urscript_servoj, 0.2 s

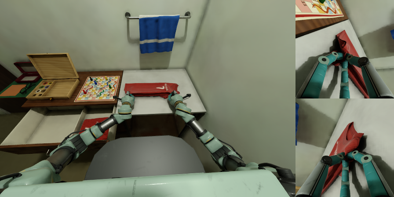R joints 16 26 -30 99 -3 -49 -118, 627 -231 218, 94 0 -35, -35 0 -94, 3, tips 0 -4 146, 10 8 146, -9 8 145. L joints 32 23 -59 94 -8 -69 -87, 637 117 219, 94 1 -34, 34 -1 94, 4, tips 0 6 147, 9 -6 146, -10 -7 147. Torso joints 356. Base. Head -3 50. Camera 102 -5 804, 64 -3 -77, -5 -100 0
servoj([0.2758, 0.4541, -0.5230, 1.7301, -0.0454, -0.8610, -2.0547]) # right
rq_move(250) # right
set_thumb([0.000, -0.004, 0.146]) # right
set_index([0.010, 0.008, 0.146]) # right
set_middle([-0.009, 0.008, 0.145]) # right
servoj([0.5557, 0.3935, -1.0317, 1.6415, -0.1383, -1.2041, -1.5247]) # left
rq_move(248) # left
set_thumb([0.000, 0.006, 0.147]) # left
set_index([0.009, -0.006, 0.146]) # left
set_middle([-0.010, -0.007, 0.147]) # left
set_torso([0.356])
set_base([0.000, 0.000, 0.0000])
set_head([-0.0522, 0.8737])

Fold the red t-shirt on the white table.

servoj([0.2450, 0.4491, -0.5040, 1.7577, -0.0523, -0.8648, -2.0668]) # right
rq_move(175) # right
set_thumb([0.000, 0.030, 0.119]) # right
set_index([-0.028, -0.016, 0.108]) # right
set_middle([0.026, -0.015, 0.110]) # right
servoj([0.5372, 0.3993, -1.0310, 1.6650, -0.1479, -1.2177, -1.5191]) # left
rq_move(169) # left
set_thumb([0.000, -0.029, 0.120]) # left
set_index([-0.029, 0.017, 0.108]) # left
set_middle([0.029, 0.017, 0.108]) # left
set_base([0.000, 0.000, -0.0001])
